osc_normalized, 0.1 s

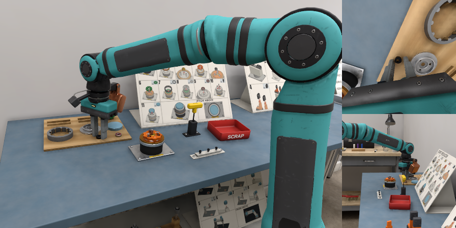R 623 271 871, 0 0 -100, 85 53 0, 26. Camera -116 491 1258, 77 -52 -37, -53 -84 8

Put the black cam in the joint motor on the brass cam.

[0.000, 0.000, 0.000, 0.000, 0.000, 0.000, 1.00]
